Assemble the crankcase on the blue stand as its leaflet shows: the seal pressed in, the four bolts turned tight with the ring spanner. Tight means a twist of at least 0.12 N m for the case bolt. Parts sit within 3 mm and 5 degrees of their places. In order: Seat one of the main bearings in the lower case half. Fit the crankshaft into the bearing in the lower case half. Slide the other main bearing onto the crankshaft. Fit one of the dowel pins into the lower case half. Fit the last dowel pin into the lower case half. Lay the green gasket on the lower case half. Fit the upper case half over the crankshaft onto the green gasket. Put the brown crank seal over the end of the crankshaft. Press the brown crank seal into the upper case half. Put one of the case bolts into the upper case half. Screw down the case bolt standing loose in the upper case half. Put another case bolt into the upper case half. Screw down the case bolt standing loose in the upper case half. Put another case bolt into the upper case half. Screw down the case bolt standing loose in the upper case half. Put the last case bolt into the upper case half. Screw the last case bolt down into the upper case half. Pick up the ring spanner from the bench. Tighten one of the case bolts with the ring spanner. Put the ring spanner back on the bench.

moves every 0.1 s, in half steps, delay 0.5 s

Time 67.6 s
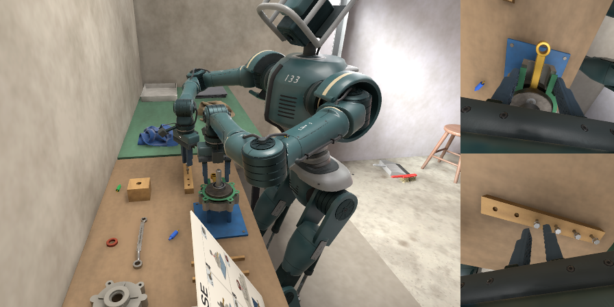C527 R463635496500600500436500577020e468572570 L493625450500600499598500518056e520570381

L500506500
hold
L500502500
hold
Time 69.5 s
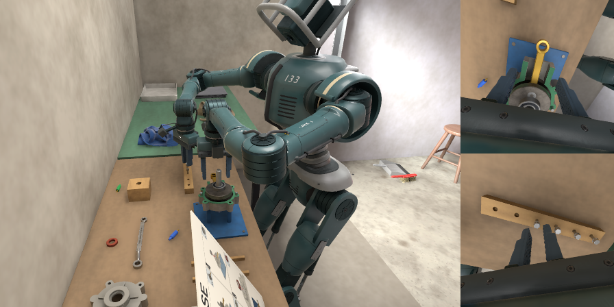C527 R463635496500600500436500577020e468572570 L493619450500600499598500518064e520568380

L443522401512426513500
L441524401512424513500
L441524401512424513500
L441522401511424515500
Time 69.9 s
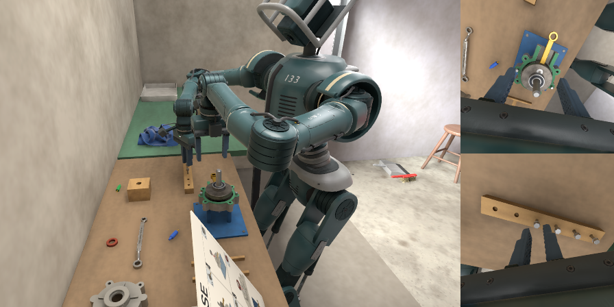C527 R463635496500600500436500577020e468572570 L489600443498600503593501536068e522559377

L442528399508424516500
L444532398505426515500
L445540400498428514500e516512493
L447544401493430517500e504512500
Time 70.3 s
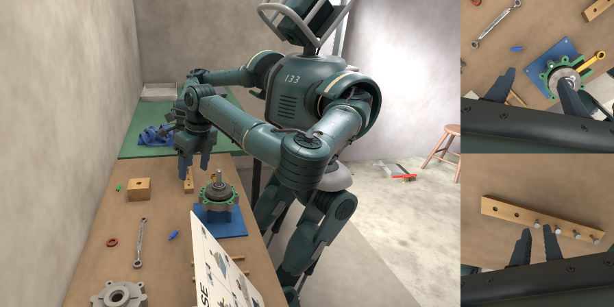C527 R463635496500600500436500577020e468572570 L476604423486599508560503580068e534561366

L447548401493430519500e496518505
L450550400493430517500e487522510
L451548403491432516500e476520516
L451548403491432516500
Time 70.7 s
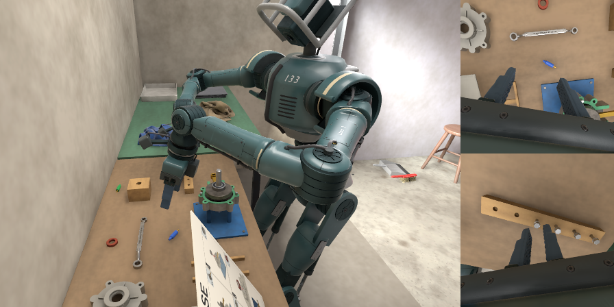C527 R463635496500600500436500577020e468572570 L464610401472596501510501600068e543565361

L452548405491434516500
L456546411492438514500
L468544435494454510500
L480538464495470507500
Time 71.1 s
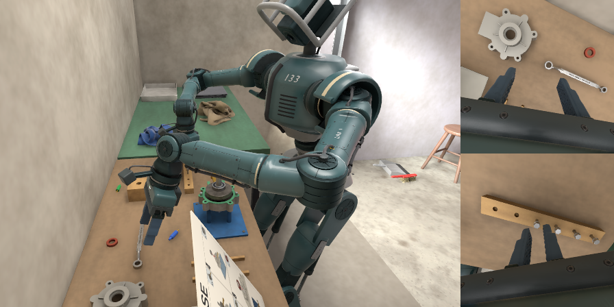C527 R463635496500600500436500577020e468572570 L453620380466592481459504591068e542569362

L492522488497486503500
L498508499499496502500
hold
hold
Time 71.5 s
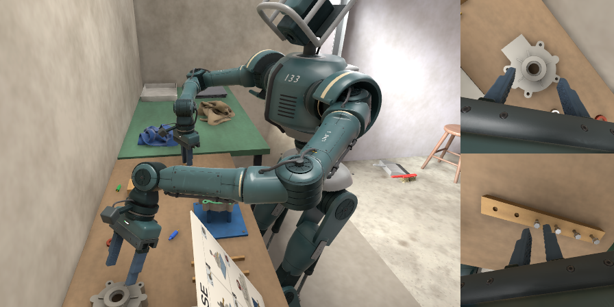C527 R463635496500600500436500577020e468572570 L444630361470587461422501562068e535574368

L499512502
L500524500
L502528501
L502524501
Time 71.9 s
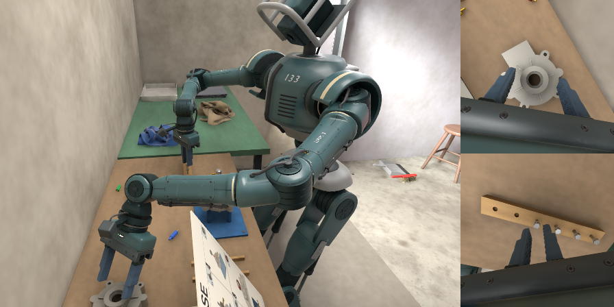C527 R463635496500600500436500577020e468572570 L442634358472586457416500555068e531576371

L500522500499500502500
L500520500
L500512500
L499504502
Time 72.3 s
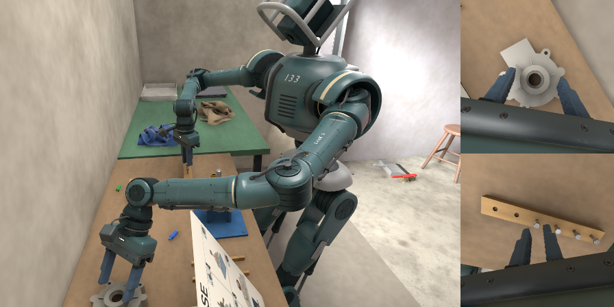C527 R463635496500600500436500577020e468572570 L442637358472586457416500555068e531577372

hold
hold
L500500500500500500460
L500500500500500500460
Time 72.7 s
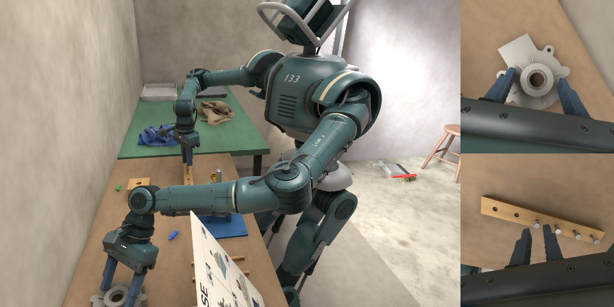C527 R463635496500600500436500577020e468572570 L443641358471586457416500555068e531579372

L500500500500500500460
L500500500500500500460
L500500500500500500490
L500500500500500500490
L500500500500500500490
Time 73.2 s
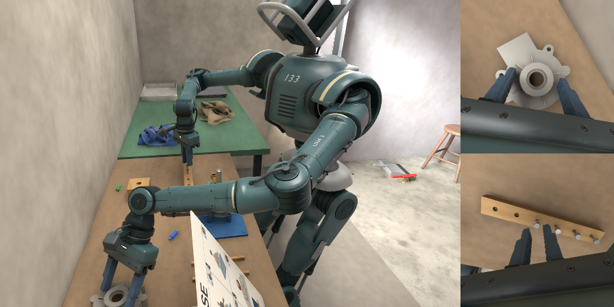C527 R463635496500600500436500577020e468572570 L442641358471586457416500555067e531580372

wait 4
L500478500
L499454502500506500500
L499434513500528500500
L502432527500552500500
L503442540500570500500
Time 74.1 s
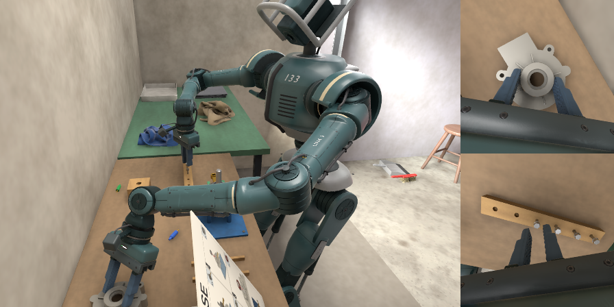C527 R463635496500600500436500577020e468572570 L442641358471586457416500555052e531580372

L505454545499578502500
L508462549499582502500
L513462548500584500500
L518464551500584500500
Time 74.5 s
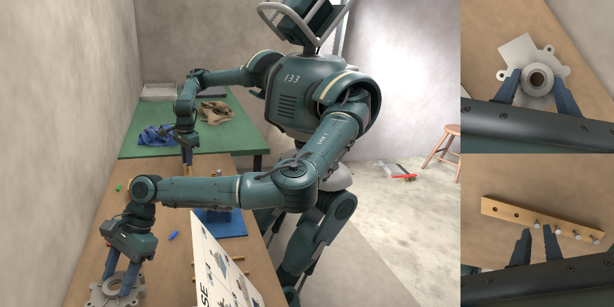C527 R463635496500600500436500577020e468572570 L443632360466586461425500566052e534576370

L522464552500584500500
L527464552499584502500
L533462552499584502500
L539464552500584500500
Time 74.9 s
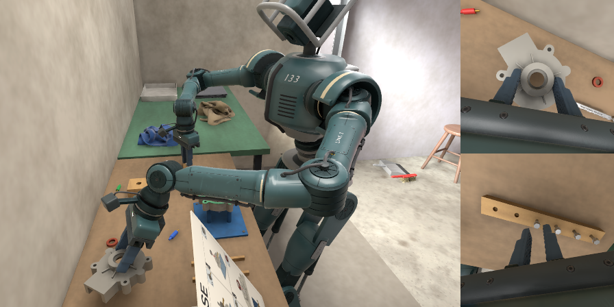C527 R463635496500600500436500577020e468572570 L444623369450586486473500596052e544572362

L544462552500584500500
L550464552502584501500
L556464553502586501500
L561464553500586500500e485488505
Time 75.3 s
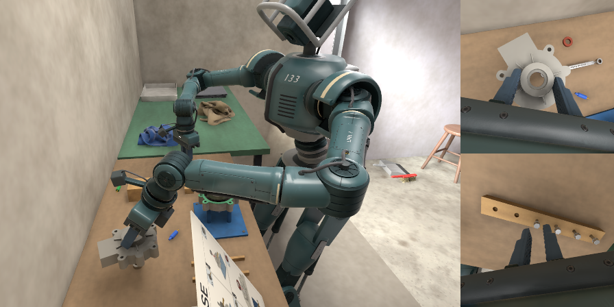C527 R463635496500600500436500577020e468572570 L449616380451585517533500594052e550570359

L565462552500584500500e481482505
L570462550501584498500
L573464549501584498500
L574464547501584498500
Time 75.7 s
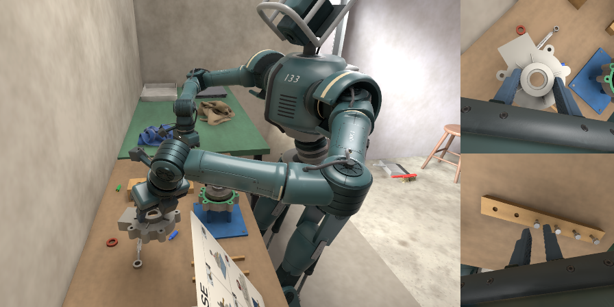C527 R463635496500600500436500577020e468572570 L459609391470585543581500558052e551569358

L572468542501580498500
L558472532501566498500
L540480523500546500500
L521488513500524500500
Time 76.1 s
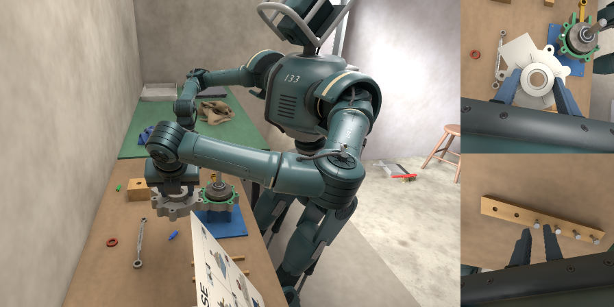C527 R463635496500600500436500577020e468572570 L473601401500585552600500500052e547566359

hold
hold
L501500498501500498500
hold
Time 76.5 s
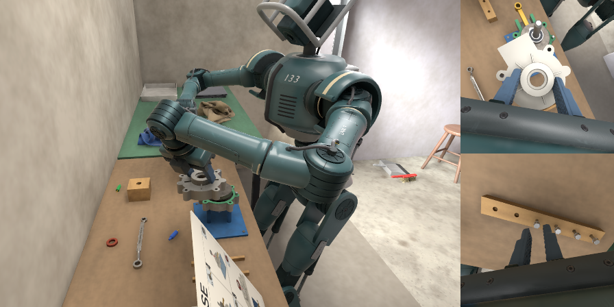C527 R463635496500600500436500577020e468572570 L487595409526585545587500450052e543565361

L500498504
L506498522
L513498544
L519500566
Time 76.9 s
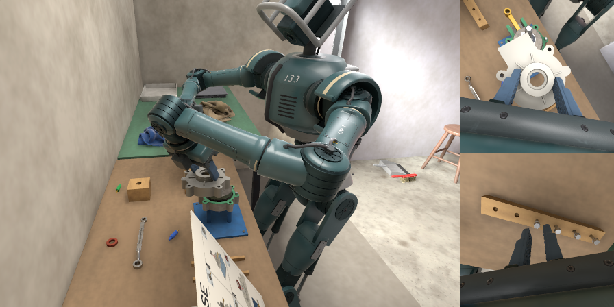C527 R463635496500600500436500577020e468572570 L488594410529585544583500445052e542564362

L522500580
L523500583e483500510
L521502577
L516514556499500502500
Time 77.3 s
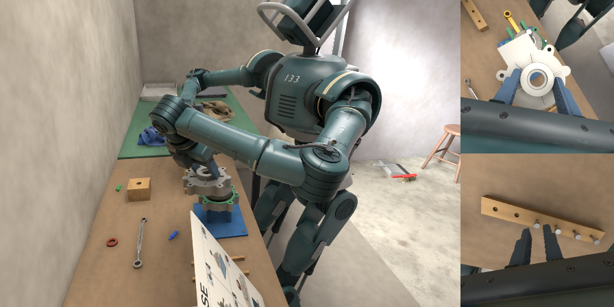C527 R463635496500600500436500577020e468572570 L489595413529585544583500445052e541565362

L510530534
L504538512
L501540503
L500542500
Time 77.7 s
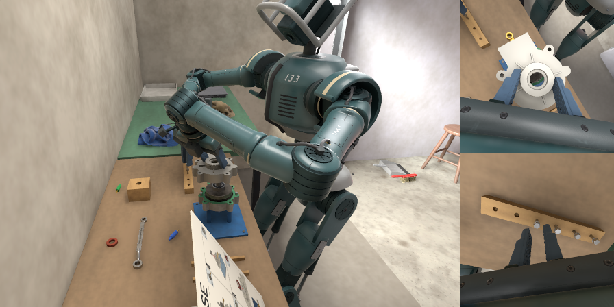C527 R463635496500600500436500577020e468572570 L494595429529585543583500445052e539566364

L500544500
L501544498
L501538498
L501522498
